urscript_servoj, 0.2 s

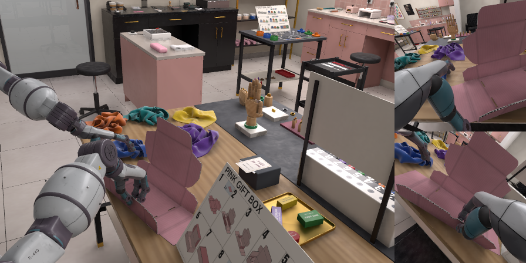R joints 19 37 -42 122 14 -72 37, 496 -94 52, -1 0 -100, 96 29 -1, 0, tips 22 52 151, 30 70 153, 5 69 154. L joints 30 58 -64 125 3 -57 103, 499 162 57, 15 -38 -91, -96 -29 -3, 119, tips 21 44 131, 30 -159 131, 6 -159 133. Torso joints 565. Base. Camera 223 -1066 794, 42 80 -44, 89 -45 3
servoj([0.3317, 0.6507, -0.7399, 2.1353, 0.2516, -1.2582, 0.6441]) # right
rq_move(255) # right
set_thumb([0.022, 0.052, 0.151]) # right
set_index([0.030, 0.070, 0.153]) # right
set_middle([0.005, 0.069, 0.154]) # right
servoj([0.5259, 1.0141, -1.1157, 2.1797, 0.0507, -1.0025, 1.7964]) # left
rq_move(0) # left
set_thumb([0.021, 0.044, 0.131]) # left
set_index([0.030, -0.159, 0.131]) # left
set_middle([0.006, -0.159, 0.133]) # left
set_torso([0.565])
set_base([0.000, 0.000, 0.0000])

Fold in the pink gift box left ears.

servoj([0.3324, 0.6487, -0.7402, 2.1304, 0.2515, -1.2583, 0.6444]) # right
set_thumb([0.024, 0.079, 0.138]) # right
set_index([0.029, 0.051, 0.144]) # right
set_middle([0.007, 0.056, 0.147]) # right
servoj([0.5320, 1.0075, -1.1210, 2.1598, 0.0585, -0.9727, 1.7790]) # left
set_thumb([0.022, 0.045, 0.130]) # left
set_index([0.030, -0.160, 0.131]) # left
set_middle([0.006, -0.160, 0.132]) # left
